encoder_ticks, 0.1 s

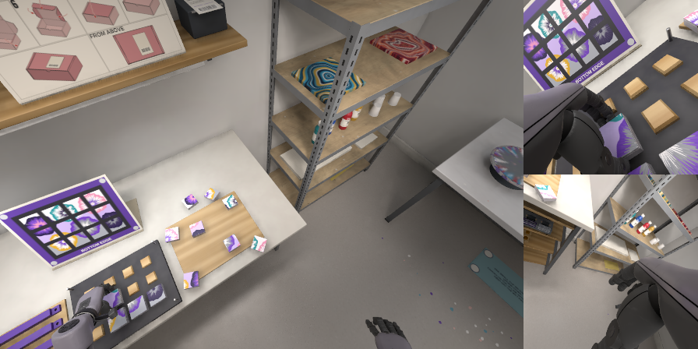R joints -50 14 133 0 -47 0, 213 -319 182, 0 -16 -99, 98 18 -3, 96, tips 15 -12 123, 26 105 124, 5 106 125, -16 106 122, -40 102 103. L joints -45 35 79 -32 -21 103, 153 557 38, -1 0 -100, -70 -71 0, 50, tips 15 -13 124, 23 -78 125, 5 -78 125, -12 -43 56, -28 -40 51. Torso joints 787. Base. Camera 228 14 956, 52 11 -85, 21 -98 0
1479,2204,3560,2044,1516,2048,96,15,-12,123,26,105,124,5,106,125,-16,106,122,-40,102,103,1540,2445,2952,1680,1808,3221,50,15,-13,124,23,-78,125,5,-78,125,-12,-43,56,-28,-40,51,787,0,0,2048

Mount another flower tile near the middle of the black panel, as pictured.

1479,2204,3561,2045,1516,2047,96,15,-12,123,26,105,124,5,106,125,-16,106,122,-40,102,103,1544,2444,2947,1679,1811,3220,50,15,-12,124,23,-79,125,5,-79,125,-12,-42,56,-27,-40,51,787,0,0,2048
